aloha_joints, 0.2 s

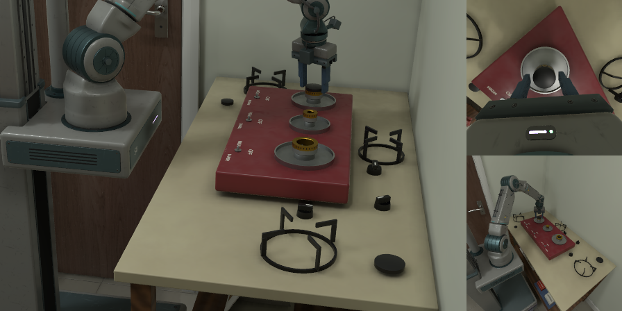R joints -46 40 -24 91 26 47 -49, 564 298 933, 7 11 -99, 86 -52 1, 58. Torso joints 521. Base. Camera 597 -1652 1627, -11 90 -42, 99 14 3
[-0.800, 0.705, -0.421, 1.592, 0.460, 0.822, -0.847, 0.53, 0.521, 0.000, 0.000, 0.000]

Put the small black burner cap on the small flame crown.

[-0.802, 0.695, -0.425, 1.588, 0.453, 0.835, -0.842, 0.53, 0.521, 0.000, 0.000, 0.000]
